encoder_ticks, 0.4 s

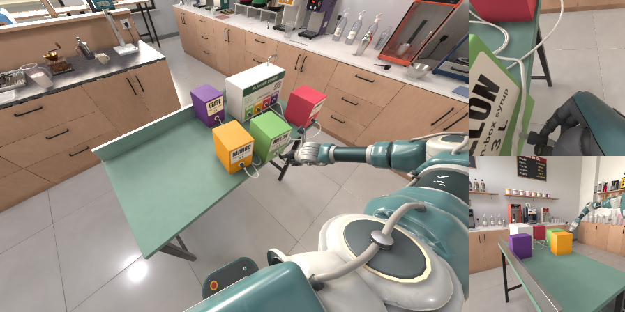R joints 62 85 -104 101 -142 32 -25, 459 -448 54, 53 45 -72, 9 -88 -47, 2, tips 16 35 124, 16 58 126, 7 46 63, -10 43 56, -22 42 51. Torso joints 838. Base. Camera 120 -36 691, 56 -24 -80, -40 -92 0
2748,3015,869,3194,435,2408,1759,2,16,35,124,16,58,126,7,46,63,-10,43,56,-22,42,51,838,0,0,2048

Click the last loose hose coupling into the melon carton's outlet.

2751,3005,873,3186,445,2414,1752,0,22,65,111,22,27,110,7,45,63,-10,43,56,-22,42,50,838,0,0,2048
